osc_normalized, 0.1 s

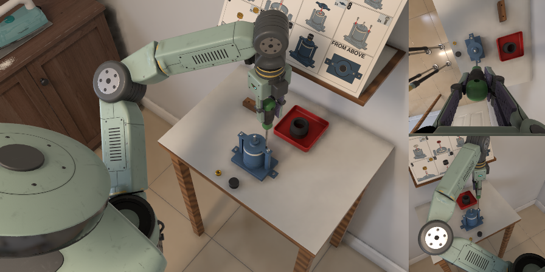R 657 -43 288, 1 0 -100, 96 -27 1, 31. Base. Camera 140 -396 1064, 38 45 -81, 66 -74 -10

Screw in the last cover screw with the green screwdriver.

[0.009, -0.007, 0.000, 0.001, -0.006, 0.089, 1.00, 0.000, 0.000, 0.000]
